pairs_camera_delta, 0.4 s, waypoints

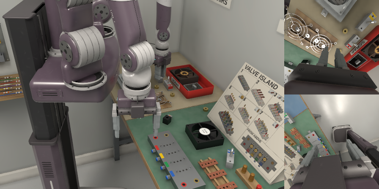R -16 100 761, -2 84 54, -100 3 -7, 94. L 89 -94 1384, -3 83 56, 69 -39 61, 24. Base. Camera 799, 2 -84 -55

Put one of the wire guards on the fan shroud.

R: position x=+1 y=+1 z=+0 rotation rx=+0.0 ry=+0.0 rz=+0.0 | L: position x=+48 y=+73 z=-47 rotation rx=-0.3 ry=-11.4 rz=-8.2 | base forward=+0 left=+0 turn_left=+0.0
